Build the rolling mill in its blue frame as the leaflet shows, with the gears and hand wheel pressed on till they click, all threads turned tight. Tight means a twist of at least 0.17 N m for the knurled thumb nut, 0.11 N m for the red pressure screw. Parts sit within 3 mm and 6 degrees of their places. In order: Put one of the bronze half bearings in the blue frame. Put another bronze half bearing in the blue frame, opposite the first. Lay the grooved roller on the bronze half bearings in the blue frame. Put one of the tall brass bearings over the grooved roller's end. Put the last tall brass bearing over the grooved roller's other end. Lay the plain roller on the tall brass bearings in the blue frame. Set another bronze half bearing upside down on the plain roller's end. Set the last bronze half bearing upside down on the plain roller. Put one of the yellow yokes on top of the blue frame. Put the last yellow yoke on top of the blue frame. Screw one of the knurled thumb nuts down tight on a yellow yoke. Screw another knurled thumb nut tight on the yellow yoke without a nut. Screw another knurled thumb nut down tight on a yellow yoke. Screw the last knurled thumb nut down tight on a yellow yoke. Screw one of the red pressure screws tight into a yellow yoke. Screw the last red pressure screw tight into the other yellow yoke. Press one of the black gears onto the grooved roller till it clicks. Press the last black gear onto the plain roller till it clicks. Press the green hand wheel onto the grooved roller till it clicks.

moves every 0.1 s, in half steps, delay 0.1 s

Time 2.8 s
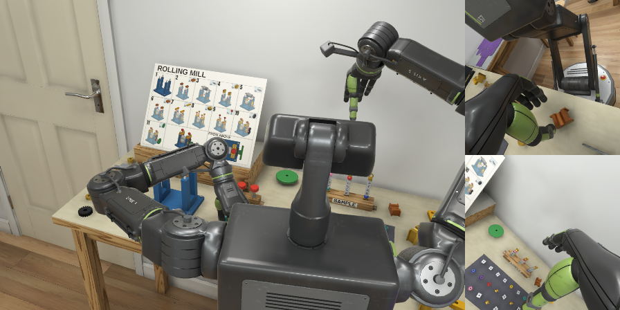C530 R578604493500600500514500599096t515488623i521606624m504606625r487607622l472604602e630581422 L501686467500600500452500588040t515480624i521425625m504426625r488425622l473423610e428647455

hold
hold
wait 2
L502496499
hold
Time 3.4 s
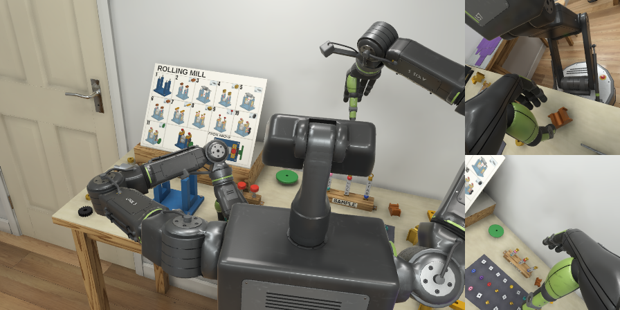C530 R578604493500600500514500599096t515488623i521606624m504606625r487607622l472604602e630581422 L501686467500600500452500588040t515480624i521425625m504426625r488425622l473423610e428647455

hold
L501500498
L499516498
L499536498500502500500
L499544498
